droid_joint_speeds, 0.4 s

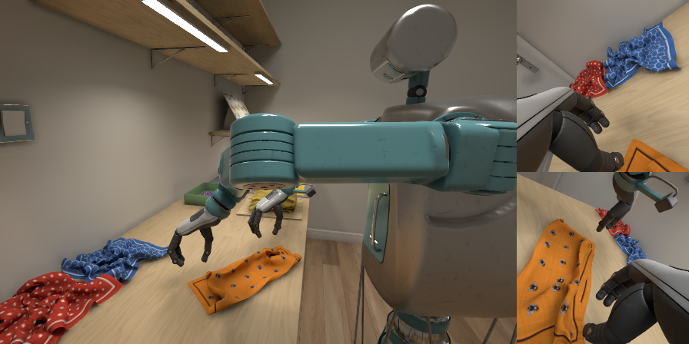R joints 92 41 -108 129 33 -62 75, 428 -80 859, 2 1 -100, 87 50 2, 38, tips 15 21 124, 21 73 125, 4 73 125. L joints 101 19 -115 92 52 -75 109, 585 114 862, 2 1 -100, -91 -40 -3, 41, tips 15 -19 124, 21 -75 125, 4 -75 125. Torso joints 268. Base. Camera 308 655 1220, 20 -96 -22, -98 -20 1

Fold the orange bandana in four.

[-0.10, -0.16, 0.13, 0.13, -0.06, -0.72, 0.68, 0.60, 0.000, 0.000, 0.000, 0.000, 0.000, 0.000, 0.000, 0.000, 0.000, 0.09, 0.20, -0.05, 0.19, -0.10, 0.39, -0.44, 0.65, 0.000, 0.011, 0.002, -0.001, -0.006, 0.002, 0.000, 0.004, 0.002, -0.001, 0.000, 0.000, 0.000]
